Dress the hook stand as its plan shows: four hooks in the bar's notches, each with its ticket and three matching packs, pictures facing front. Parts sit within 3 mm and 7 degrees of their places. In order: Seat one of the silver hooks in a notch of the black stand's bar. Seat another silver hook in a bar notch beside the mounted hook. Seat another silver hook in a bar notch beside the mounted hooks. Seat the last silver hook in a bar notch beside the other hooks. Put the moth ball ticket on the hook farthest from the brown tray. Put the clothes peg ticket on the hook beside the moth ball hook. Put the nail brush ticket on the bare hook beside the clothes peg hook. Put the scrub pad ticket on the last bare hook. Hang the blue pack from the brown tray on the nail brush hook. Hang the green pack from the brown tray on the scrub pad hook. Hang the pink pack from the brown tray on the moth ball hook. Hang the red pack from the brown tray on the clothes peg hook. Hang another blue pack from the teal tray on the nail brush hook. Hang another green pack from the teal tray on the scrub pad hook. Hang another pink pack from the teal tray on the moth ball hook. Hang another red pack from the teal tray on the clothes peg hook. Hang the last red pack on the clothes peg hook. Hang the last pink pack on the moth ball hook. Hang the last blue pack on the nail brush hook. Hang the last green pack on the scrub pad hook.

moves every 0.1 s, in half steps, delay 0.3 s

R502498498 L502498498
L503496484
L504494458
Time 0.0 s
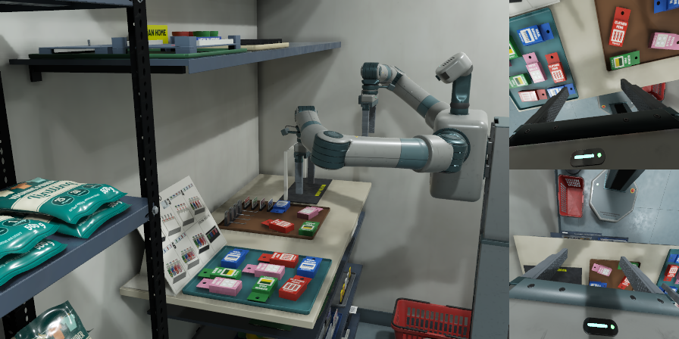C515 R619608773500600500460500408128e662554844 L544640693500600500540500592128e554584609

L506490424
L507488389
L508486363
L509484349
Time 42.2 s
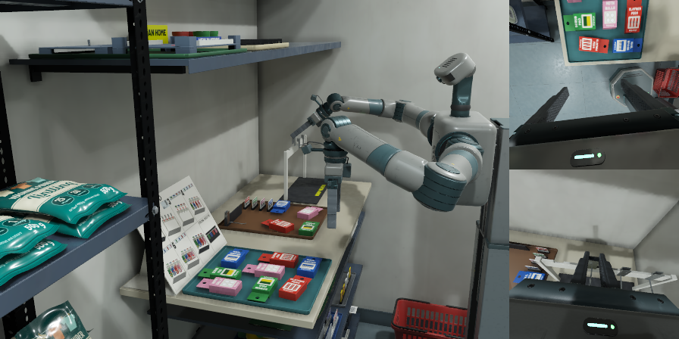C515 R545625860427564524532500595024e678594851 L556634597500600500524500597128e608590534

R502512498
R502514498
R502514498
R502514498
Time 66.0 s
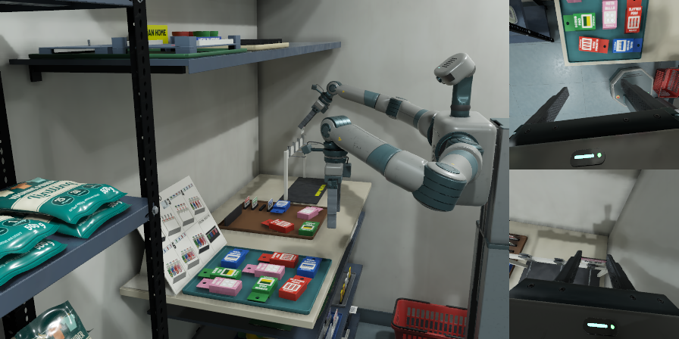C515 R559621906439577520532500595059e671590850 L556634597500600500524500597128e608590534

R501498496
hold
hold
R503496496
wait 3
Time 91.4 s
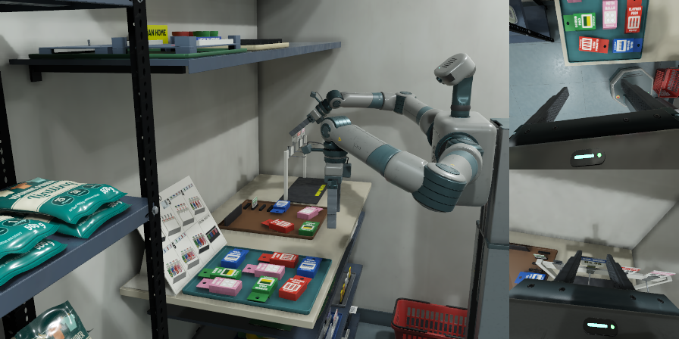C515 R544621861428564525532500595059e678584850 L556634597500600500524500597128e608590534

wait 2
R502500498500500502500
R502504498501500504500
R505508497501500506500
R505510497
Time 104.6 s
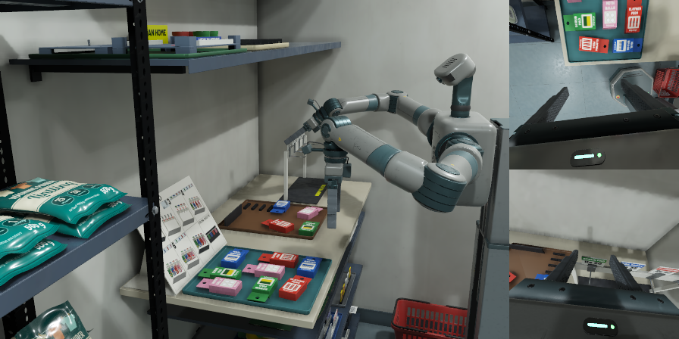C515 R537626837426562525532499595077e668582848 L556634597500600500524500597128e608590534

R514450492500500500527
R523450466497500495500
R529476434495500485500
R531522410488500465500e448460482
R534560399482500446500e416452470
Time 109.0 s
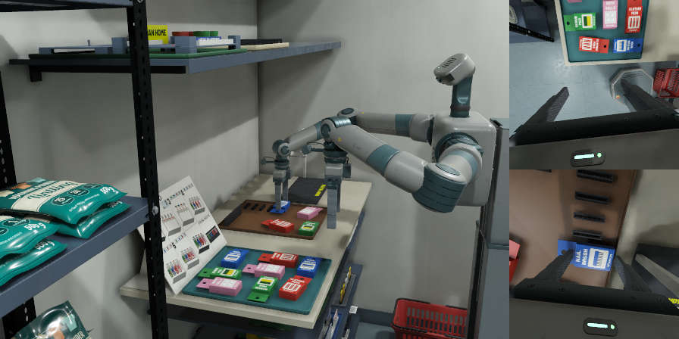C515 R528693796500600499532501595098e607598815 L555634596500600500524500597128e608590534

R502498500500500500497
hold
R504498501500500500497
hold
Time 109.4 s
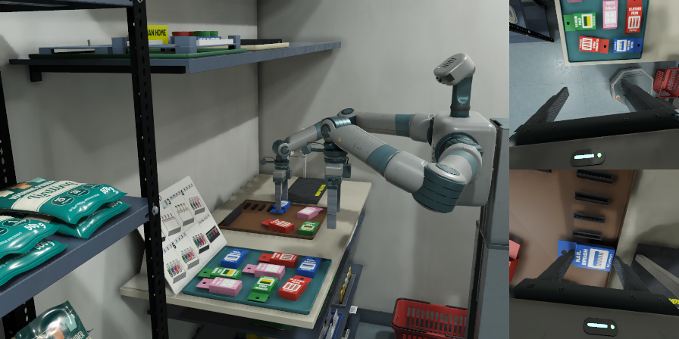C515 R528693796500600499532501595092e607598815 L555634596500600500524500597128e608590534

R504498503500500500497
hold
hold
R502498500
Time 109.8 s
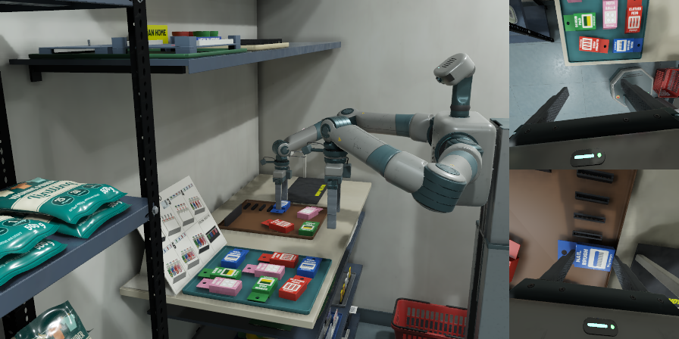C515 R528693796500600500532500595090e607598815 L555634596500600500524500597128e608590534

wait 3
R502472500
R506446501
R524420505500502502500
R547414509501504504500e545442543
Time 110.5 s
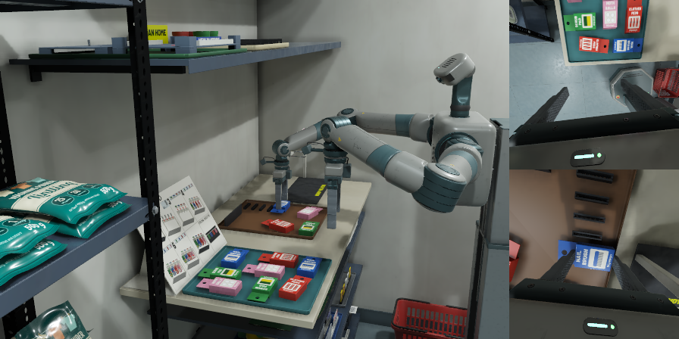C515 R528693796500600500532500595089e607598815 L555634596500600500524500597128e608590534

R568426517505516515500e578438570
R583444522507528528500e602442585
R593462526507542540500
R595472524504552552500
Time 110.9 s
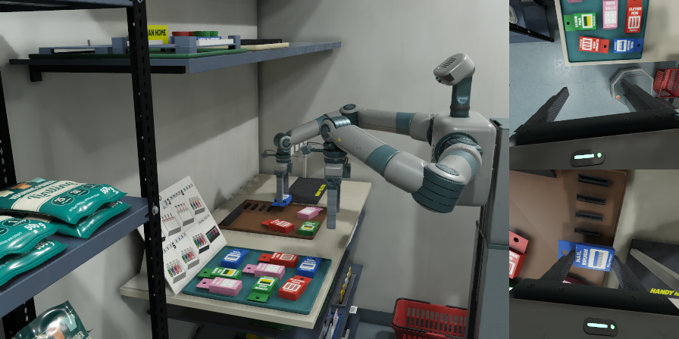C515 R531681797498600500534500594089e614590821 L555634596500600500524500597128e608590534

R595478524501556559500
R594482520498558565500
R594482522493558568500
R591482524489556569500
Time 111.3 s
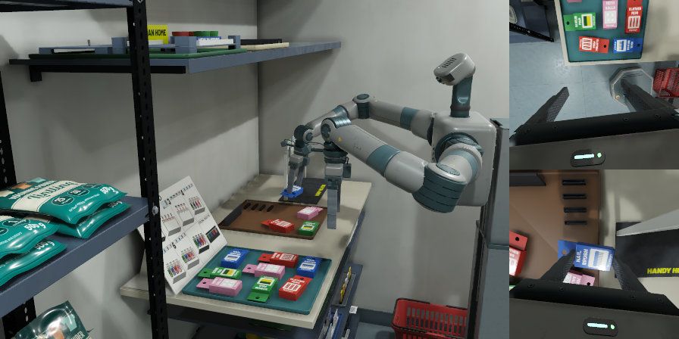C515 R545675801476597508554506584089e636584837 L556634596500600500524500597128e608590534

R590480531484552572500
R585478543480548574500
R579476556475546577500
R572474571473542576500
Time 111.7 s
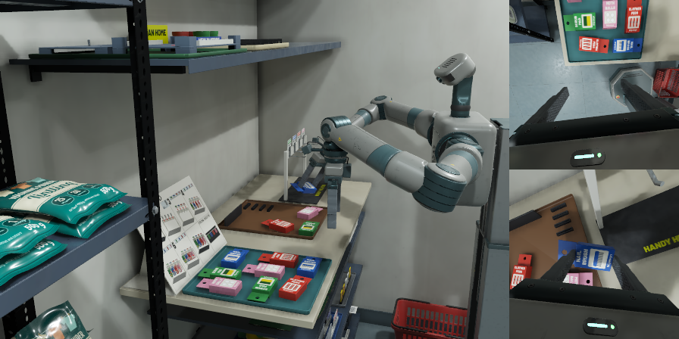C515 R560673805446583518571532563089e660593848 L556634596500600500524500597128e608590534

R560472583471538578500
R545470596469532580500
R530472601467526579500
R517472605465520579500
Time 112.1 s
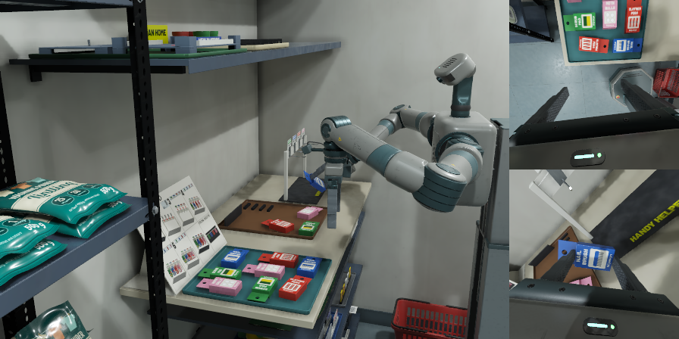C515 R571670812425561525565563542089e680601851 L556634597500600500524500597128e608590534

R504472605465514575500
R493472609466508571500
R486476605473504558500
R482480594482500539500
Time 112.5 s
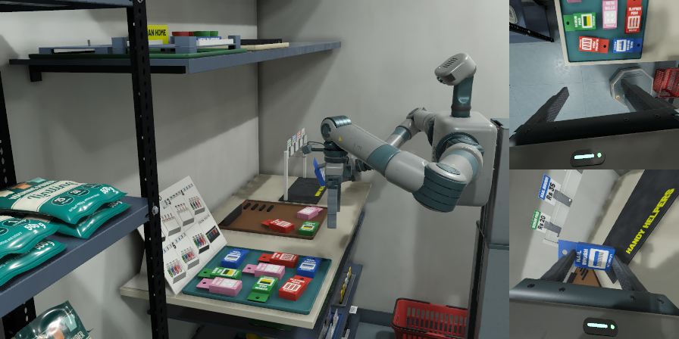C515 R577665831408525531531594516089e700605850 L556634597500600500524500597128e607590534

R485486570490500520500
hold
R497496518
R501496504
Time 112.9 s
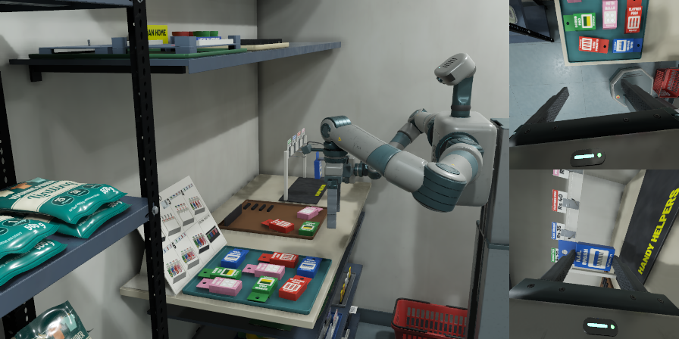C515 R574662847405501531502600501089e699607850 L555634597500600500524500597128e607590534

hold
hold
hold
hold
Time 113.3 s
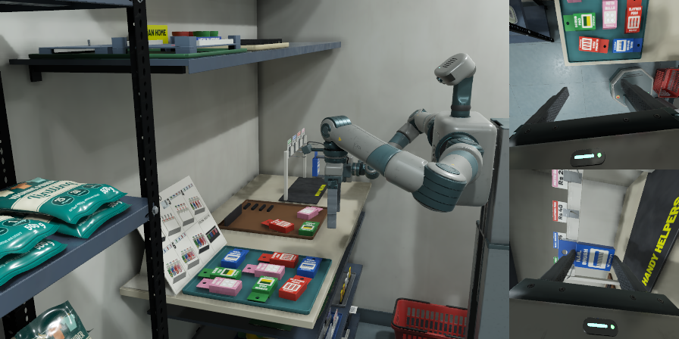C515 R574661851405500531500600500089e699607850 L556634597500600500524500597128e608590534

R501498496
hold
hold
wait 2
R485498505502500502500
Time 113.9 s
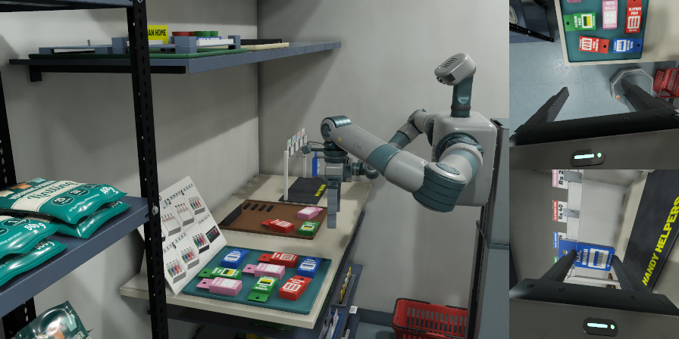C515 R573661850405500532500600500089e699607850 L556634597500600500524500597128e608590534

R469500510504500503500e461506503
R457500514
R452500515
R450502517
R450502517
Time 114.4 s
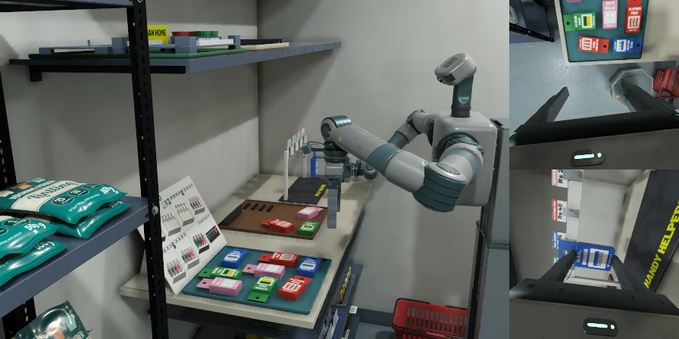C515 R570662852405498532499600501089e695607851 L556634597500600500524500597128e608590534

R446502518
R443500520
R441500519
R446500518
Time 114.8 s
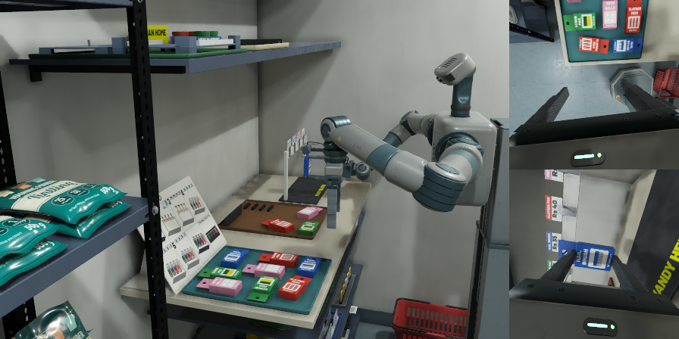C515 R561662855405498532499600501089e688609851 L556634597500600500524500597128e608590534

R461500511
R480502506
hold
hold
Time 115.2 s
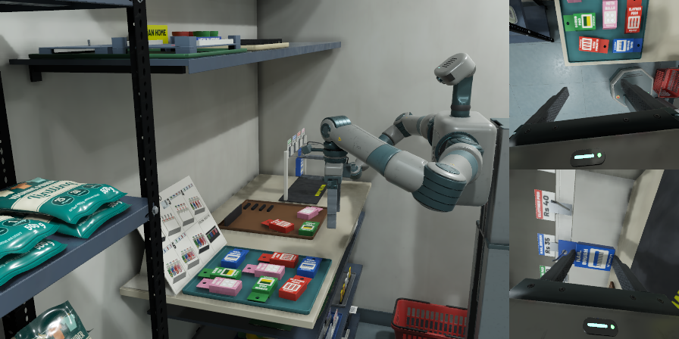C515 R552663858405498531499600501089e681611850 L555634597500600500524500597128e608590534

hold
hold
R502498500500500502515
hold
R502498498
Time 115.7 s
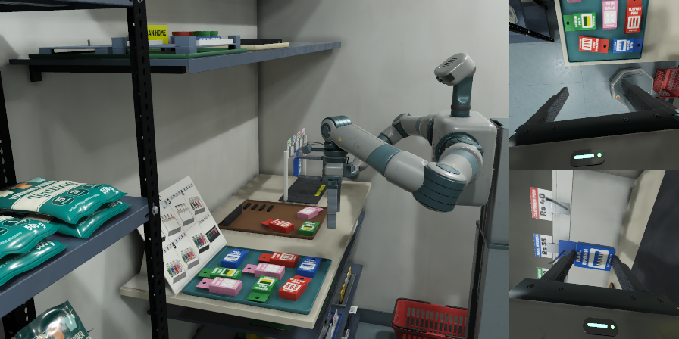C515 R551663858405498532499600501089e681611850 L556634597500600500524500597128e608590534

hold
hold
hold
R526498491
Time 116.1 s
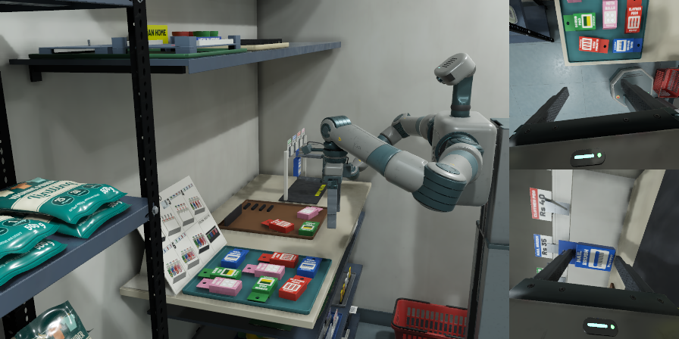C515 R551663858405498532498600501104e680611850 L556634597500600500524500597128e608590534

R550498483
R576498476
R585498469
R583498459
R572500443500500498497
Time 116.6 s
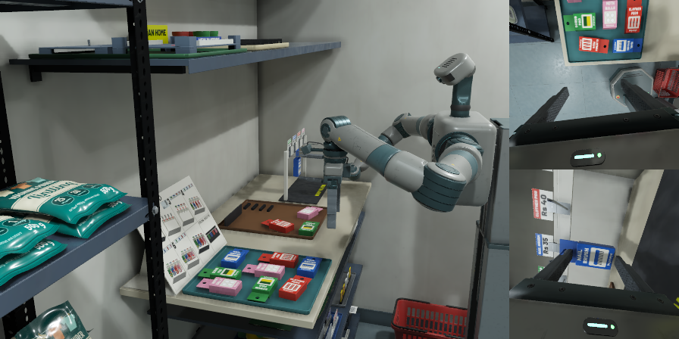C515 R555663856405498532498600501104e685611850 L555634597500600500524500597128e608590534

R548506409499500494500e512498500
R521510378495500485497e480502500
R496518353488500467500e455504500
R482522340483500452497e433498499
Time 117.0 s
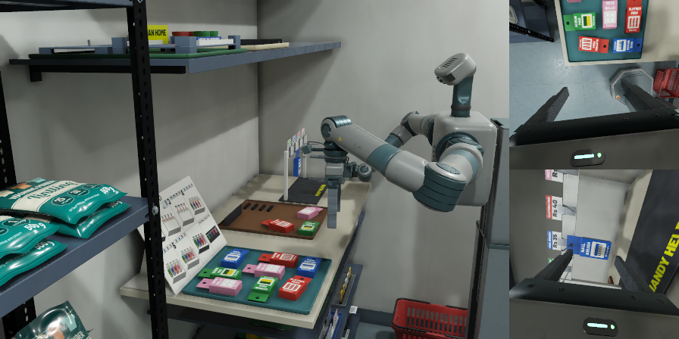C515 R568663849405499532499600501101e693609850 L556634597500600500524500597128e608590534

R476526337479500441500e409494497
R477528335477498437497e380488491
R477530335476498432500e351484482
R477530333477498430497e323472468
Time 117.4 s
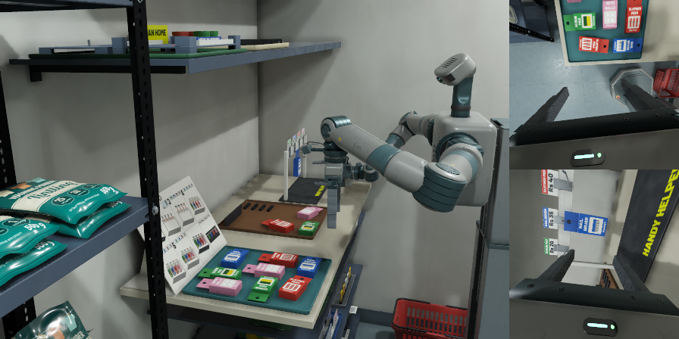C515 R568666830406513533513599496095e688609851 L556634597500600500524500597128e607590534

R477530331477498430500e305460453
R477528331477500430497
R479526331477500428500
R479522331475502428497
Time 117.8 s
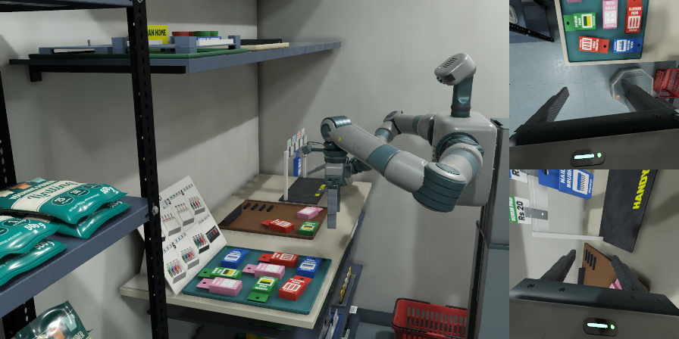C515 R563671801420553527550585482089e659606847 L556634597500600500524500597128e607590534

R479520331475502428500e325452391 Le498498502
R481518331475502430497e337462381 Le498500502
R482516330475500430500
R482514330476500432497
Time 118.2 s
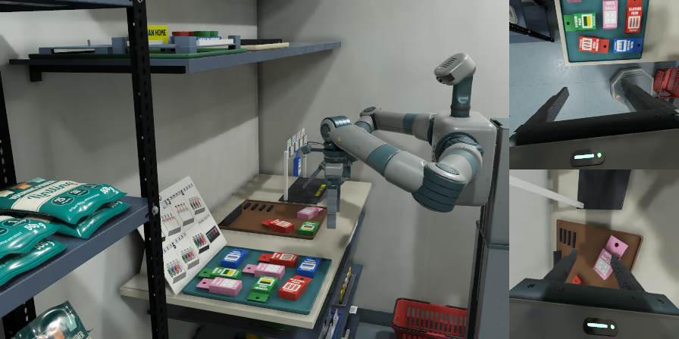C515 R559675777443580520575561475083e635600837 L555634596500600500524500597128e608590534

R479510335479500441500
R479508345482500454497
R480506372487502471500
R482504403493502484500e445510414
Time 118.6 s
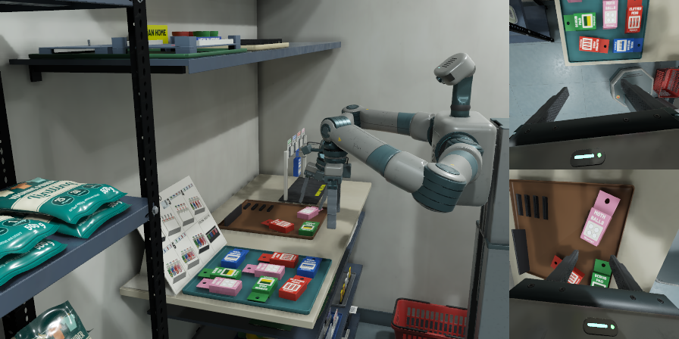C515 R555679750478597509592524468077e610595818 L555634596500600500524500597128e608590534

R489502441
hold
hold
hold
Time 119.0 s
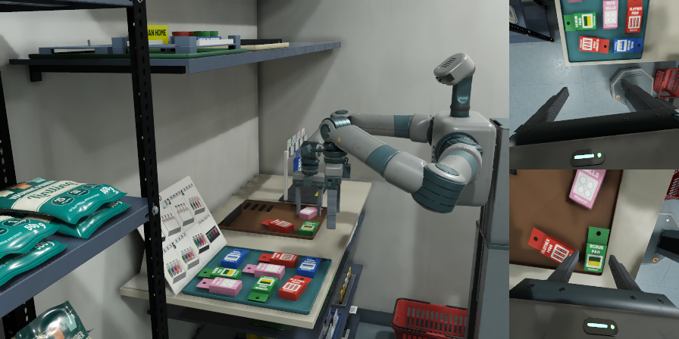C515 R551680728499600501594501467074e596598799 L555634596500600500524500597128e608590534

hold
hold
R502498500
hold
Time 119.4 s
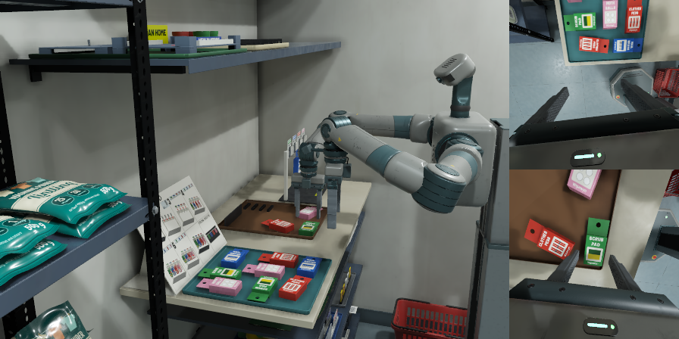C515 R550680724500600501594500466074e594598796 L555634596500600500524500597128e608590534

R502498502
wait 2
R506520503
R507540503
R507554503500498500500
R506554503
R502548502
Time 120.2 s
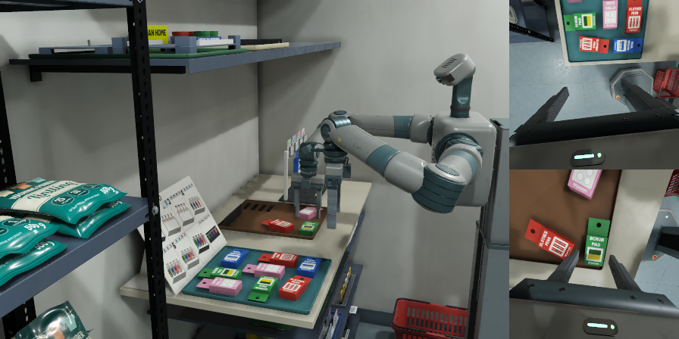C515 R550682724500600501594500466074e594599796 L555634596500600500524500597128e608590534

R504542501
R502526500
hold
R502504500
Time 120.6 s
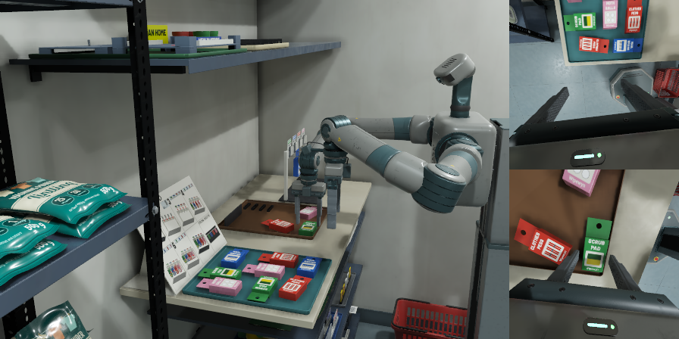C515 R551690724500600501595500467074e594605795 L555634596500600500524500597128e608590534

R504500501498500500497
hold
R502498502500500500497
R502498502
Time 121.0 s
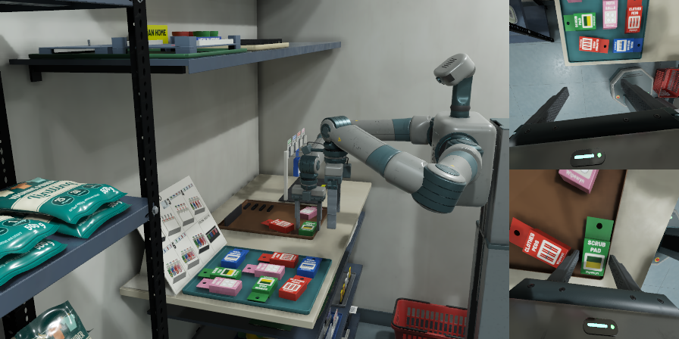C515 R551693724500600501595500467074e594606795 L555634596500600500524500597128e608590534

R502498502500500500497
hold
R502498500500500500497
hold
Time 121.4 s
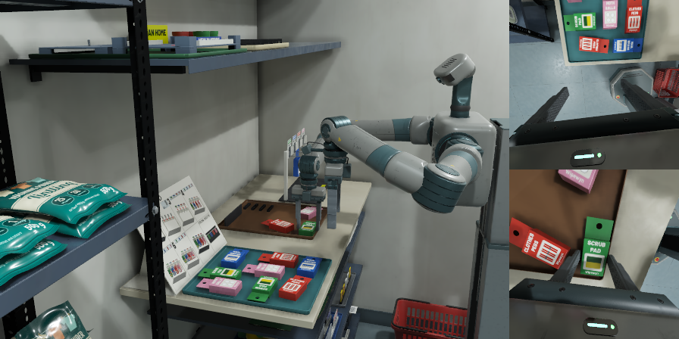C515 R551693724500600500595500467068e594606795 L555634596500600500524500597128e608590534

R502498500500500502497
hold
R504498503500500500497
hold
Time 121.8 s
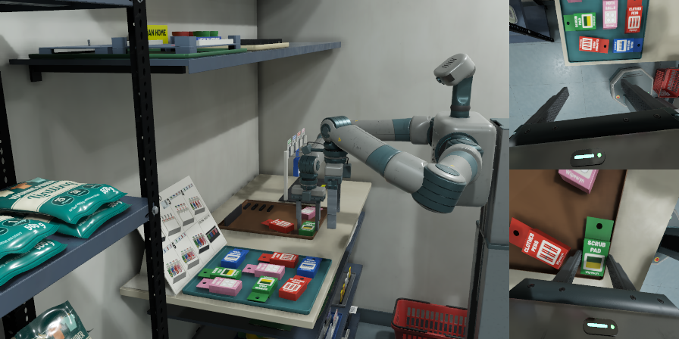C515 R551693724500600500595500467062e594606795 L555634596500600500524500597128e608590534

R504498501500500500500
R502498500500500500497
hold
hold
hold
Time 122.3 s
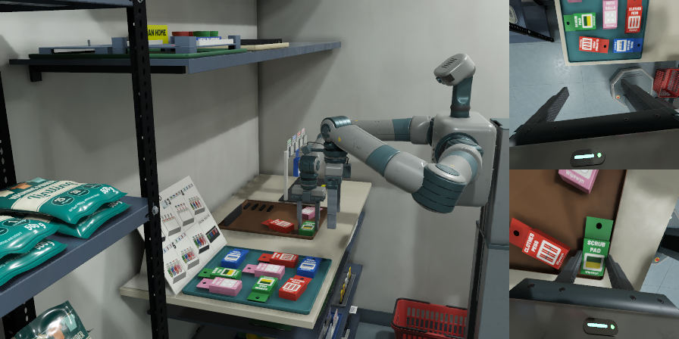C515 R551693724500600500595500467057e594606795 L555634596500600500524500597128e608590534

R502472502
R505446507
R510424532e516452534
R518424567500492500500e532450557 Le498496502
R526434607500474500500e554456588
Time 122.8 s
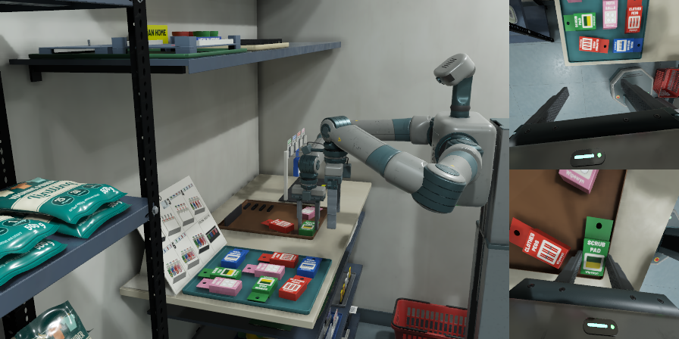C515 R551690724500600500595500467057e594604796 L555634596500600500524500597128e608590534

R533446639500452500500e575464606
R539460658500430500500e588476613
R540468664500418500500e599480613 Le498498502
R538472664505412505500e608484608
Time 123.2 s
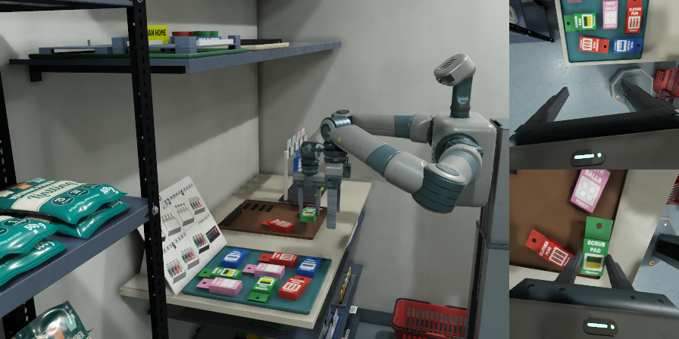C515 R553680735500600500597500474057e598598803 L555634596500600500524500597128e608590534

R533478659510414514500e613488601
R524482641520426532500e615490591
R514484621527438548500
R507486603533448559500
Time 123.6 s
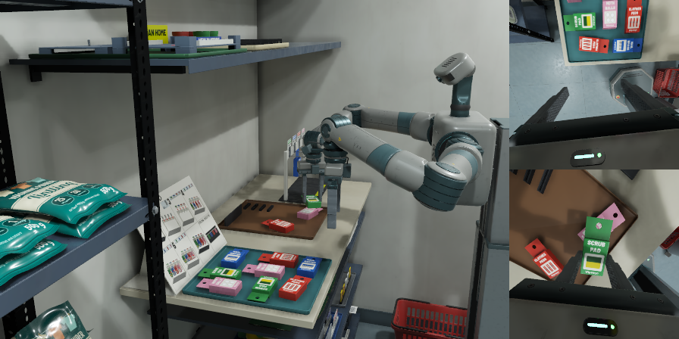C515 R559675761498600501598502518057e614594822 L556634596500600500524500597128e608590534

R503482592539454564500
R502480588543458565500
R504478586545460564500
R504478588549464562500
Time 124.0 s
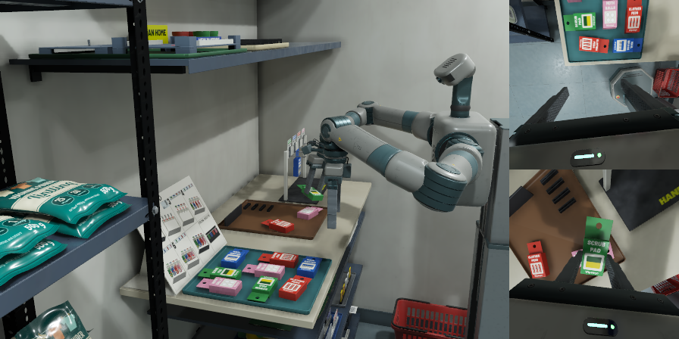C515 R561673781471595510582520553057e633593836 L556634596500600500524500597128e608590533

R506474587553466563500
R506474585555470561500
R509472583558474560500
R511470581558478558500
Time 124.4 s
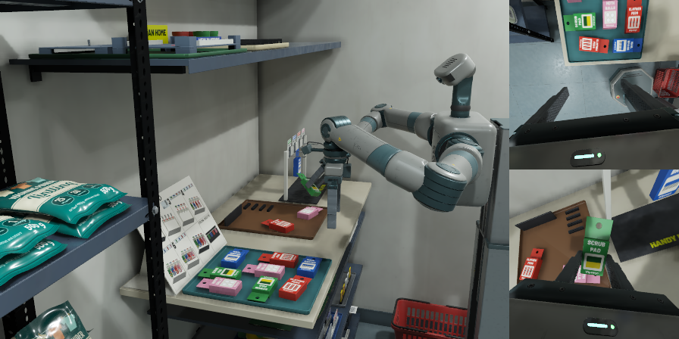C515 R561670795437574522559529575057e652598845 L556634596500600500524500597128e608590534

R513470582560482558500e576538508
R514470584558488558500
R518472587554492557500
R521476583542494547500
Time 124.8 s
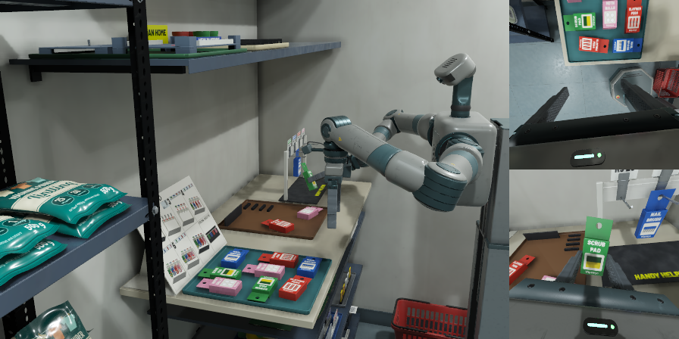C515 R562665811412537530538516591057e673608850 L556634596500600500524500597128e608590534

R520482575527496532500
R516486554515498517500
R510492531
hold
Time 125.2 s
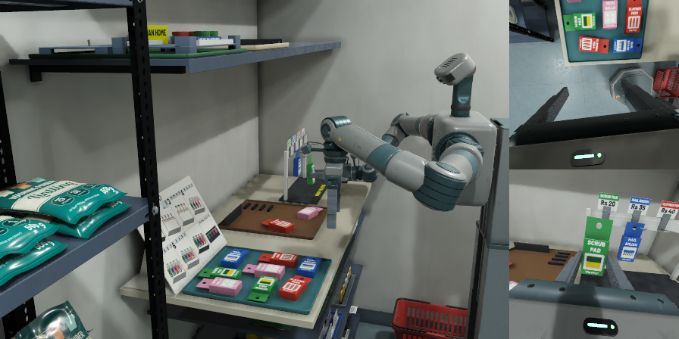C515 R565662824405504532532502595057e681611850 L555634597500600500524500597128e608590534

hold
hold
hold
R485500505499500504500
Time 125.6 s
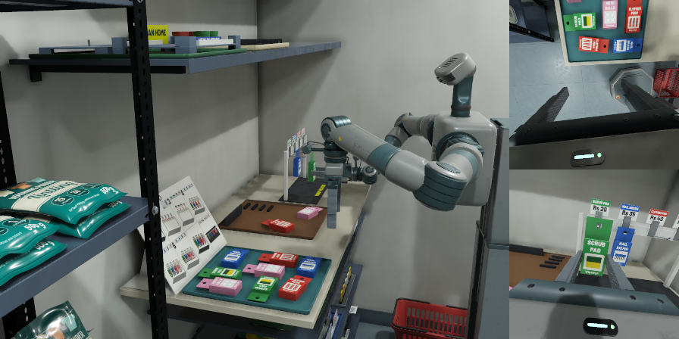C515 R566661828405500531531500595057e684611850 L555634597500600500524500597128e608590534

R468502510
R455502514499500504500
R450502515
R452502515
R450504517e454506493
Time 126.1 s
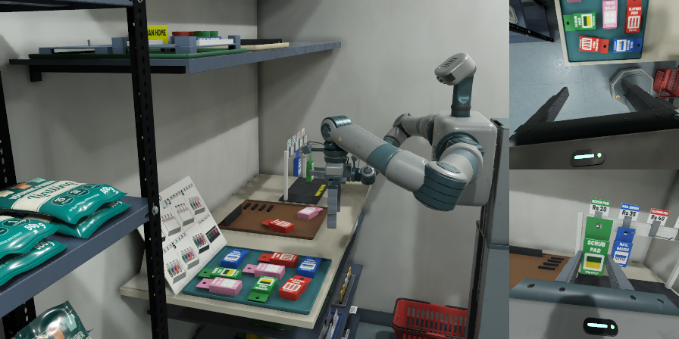C515 R563661829405499531531500595057e682612850 L556634597500600500524500597128e608590534

R446502518e451504493
R441502519e451502493
R441500519500500500500e453506491
R448500518e457504492
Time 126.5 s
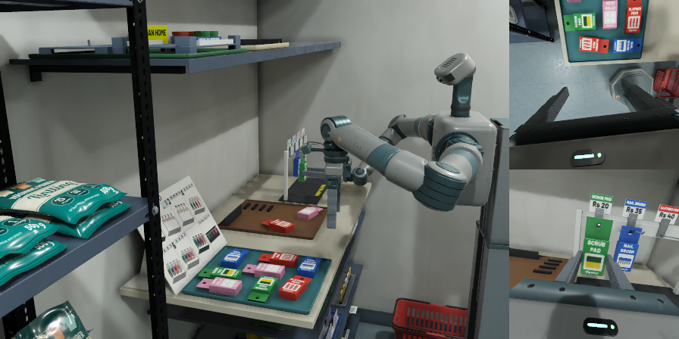C515 R553662832405498531531501595057e674613849 L556634597500600500524500597128e608590534

R463500513
R480502506
hold
hold
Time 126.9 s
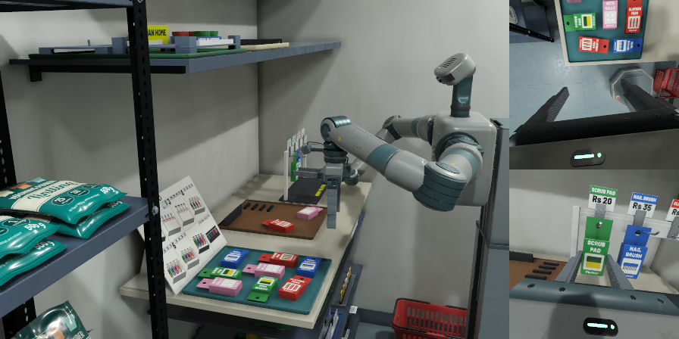C515 R545663835405498531531501595057e669613848 L555634597500600500524500597128e608590534

hold
R502498500500500500515
hold
R502498500
hold
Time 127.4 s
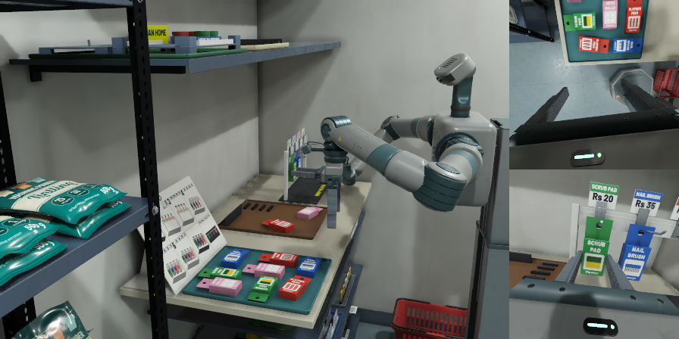C515 R543663835405498531531501595057e667614848 L556634597500600500524500597128e608590534

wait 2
R528498491
R552498483
R578498474
R588498468
R587500460
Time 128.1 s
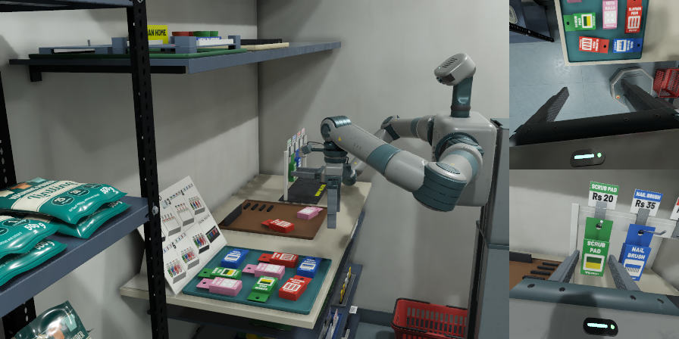C515 R544663835405498531531501595072e667614848 L555634597500600500524500597128e608590534

R579504448496500499500
R554514431475502491500e506498501
R528520420449504480500
R506526418428508472500
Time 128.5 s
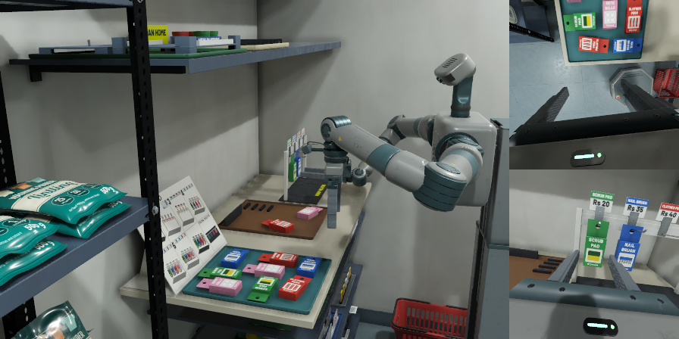C515 R556663831405499532532501595072e676613849 L556634597500600500524500597128e608590534

R496528424417512468500
R493528429415518465500
R492526433415524463500
R492528433416530461500
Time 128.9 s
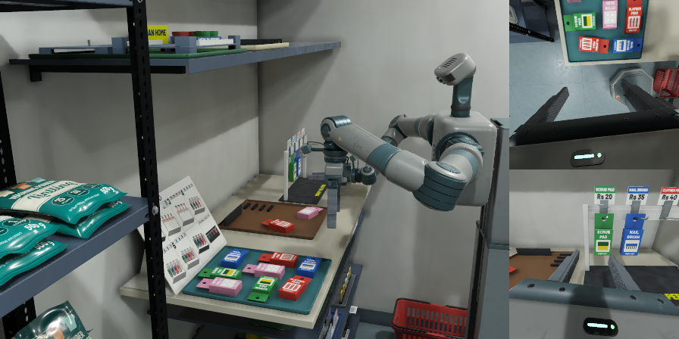C515 R563667818407517532536523591072e675612850 L555634597500600500524500597128e608590534

R492526433418536460500e423468487
R492526433422542459500
R494524434427546457500
R496524434431552456500
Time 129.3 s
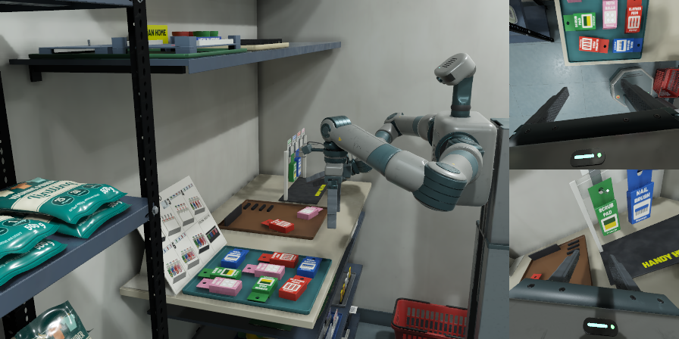C515 R561671809416545529551549570072e670610849 L556634597500600500524500597128e608590534

R496522434435556455500
R496520434440560454500
R496518434444564453500
R496516434451568450500e395486451
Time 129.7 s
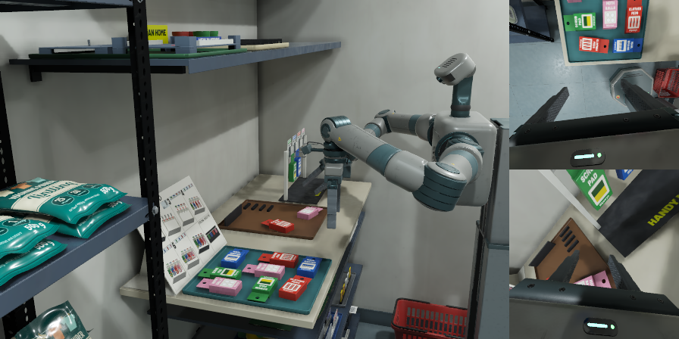C515 R559676797439576521579556525072e652604845 L555634596500600500524500597128e608590534

R497514432455570449500
R495512432463568448500
R495512430471564450500
R489512431479550461500
